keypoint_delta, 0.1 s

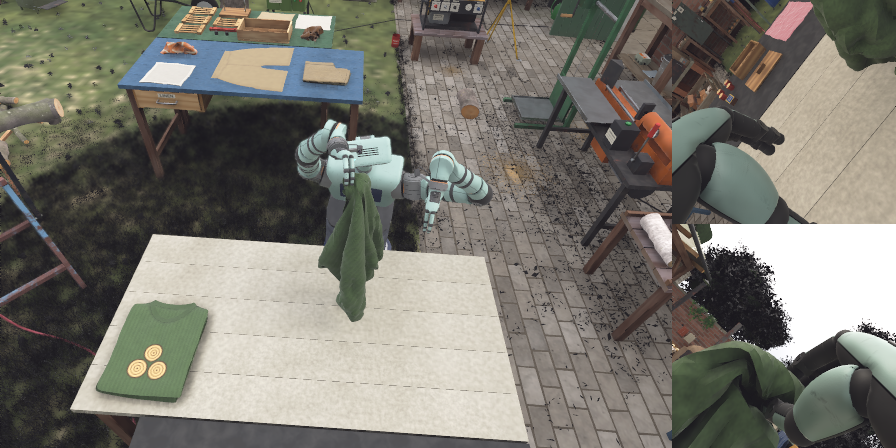R 69 772 887, 12 58 -81, 10 -82 -57, 3, tips 16 37 101, 18 53 106, 2 52 106. L 363 1047 1017, 0 100 0, 19 0 98, 81, tips 13 10 103, 18 -89 104, 3 -90 105. Base. Camera 1372, 3 73 68, 100 -4 0

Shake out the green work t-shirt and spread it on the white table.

R501499500501496497500503502t503530480i499470484m501484492 L500500500501500500501500500
